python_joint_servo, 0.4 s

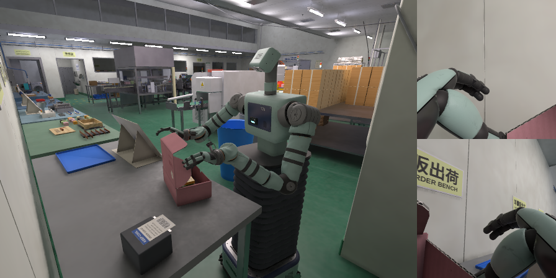R joints 36 38 -43 116 -11 -94 147, 566 -183 216, 91 16 -39, 39 -69 62, 68, tips 12 -3 104, 18 78 106, 4 78 105. L joints 21 12 -19 114 -30 -65 111, 569 180 216, 91 -17 -39, -39 -68 -61, 65, tips 12 -1 105, 18 -79 105, 3 -78 105. Torso joints 290. Base. Camera 808 837 545, -43 -85 -31, -89 45 -1
right.servo_j([0.622, 0.668, -0.750, 2.022, -0.192, -1.641, 2.558])
right.gripper.move(0.068)
right.move_thumb(0.012, -0.003, 0.104)
right.move_index(0.018, 0.078, 0.106)
right.move_middle(0.004, 0.078, 0.105)
left.servo_j([0.366, 0.203, -0.329, 1.997, -0.528, -1.126, 1.938])
left.gripper.move(0.065)
left.move_thumb(0.012, -0.001, 0.105)
left.move_index(0.018, -0.079, 0.105)
left.move_middle(0.003, -0.078, 0.105)
torso.move(0.290)
base.move(0.000, 0.000, 0.000)

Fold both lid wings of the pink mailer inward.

right.servo_j([0.660, 0.719, -0.820, 2.056, -0.182, -1.499, 2.550])
right.gripper.move(0.071)
right.move_thumb(0.015, -0.005, 0.103)
left.servo_j([0.392, 0.316, -0.421, 2.031, -0.392, -1.086, 1.957])
left.gripper.move(0.071)
left.move_thumb(0.016, 0.005, 0.104)
left.move_middle(0.003, -0.079, 0.105)
